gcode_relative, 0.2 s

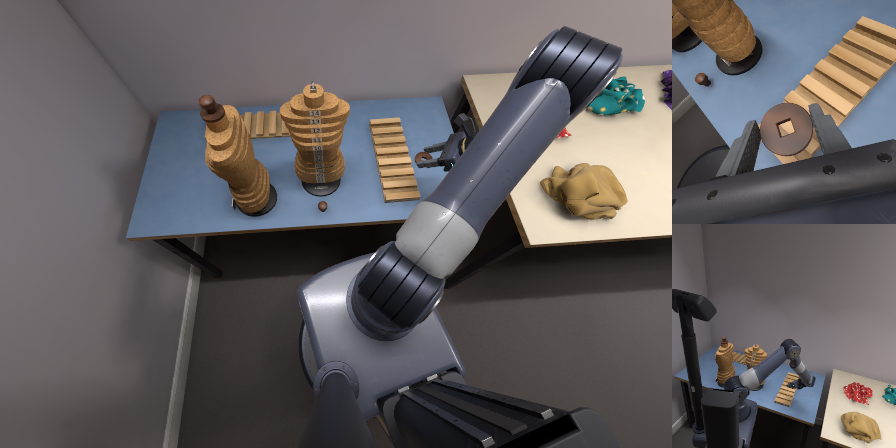R 429 -313 186, 53 50 -68, 68 -73 -1, 55. Base. Camera -2 132 876, 40 -14 -91, -33 -94 0

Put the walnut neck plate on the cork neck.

G91 G1 X16.8 Y29.7 Z33.4 A0.0 B0.1 C2.5 S44.9
